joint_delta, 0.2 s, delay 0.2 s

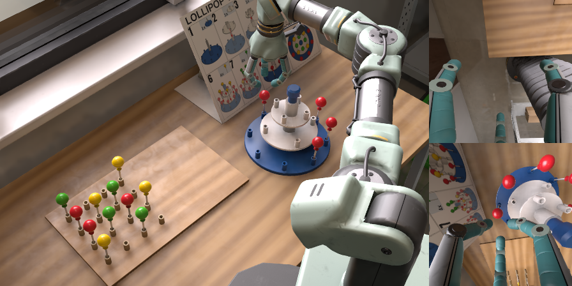R joints 87 92 -89 68 -123 107 13, 307 -723 916, 1 0 -100, -34 94 -1, 31, tips 0 -24 146, 20 11 146, -20 12 146. L joints 115 41 -90 113 -108 122 -59, 414 180 1103, 0 0 -100, 0 -100 0, 142, tips 0 82 147, 71 -41 147, -71 -41 147. Torso joints 338. Base. Camera 87 348 1887, 21 -64 -74, -95 -31 0

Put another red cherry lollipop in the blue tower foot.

R502510530687473547646503t500498501i502501500m498501501 L500500500499500500499500 B500500500
